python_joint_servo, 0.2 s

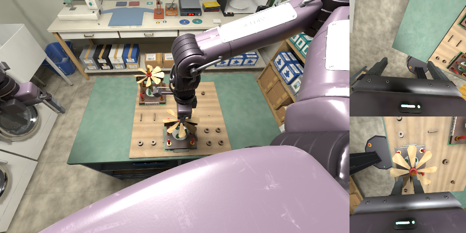R joints 116 45 -120 127 -70 7 99, 377 -171 248, 0 0 -100, 94 -35 0, 26. L joints 125 42 -131 90 -75 25 132, 531 294 323, 0 0 -100, 0 -100 0, 110. Torso joints 897. Base. Head -23 59. Camera 118 -26 733, 48 -21 -85, -39 -92 0
right.servo_j([2.018, 0.785, -2.102, 2.213, -1.224, 0.123, 1.729])
right.gripper.move(0.026)
left.servo_j([2.184, 0.738, -2.281, 1.570, -1.301, 0.438, 2.302])
left.gripper.move(0.110)
torso.move(0.897)
base.move(0.000, 0.000, 0.000)
head.move(-0.405, 1.022)

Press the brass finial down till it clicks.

right.servo_j([2.004, 0.785, -2.110, 2.205, -1.216, 0.113, 1.720])
left.servo_j([2.183, 0.736, -2.281, 1.566, -1.302, 0.440, 2.302])
head.move(-0.402, 1.022)
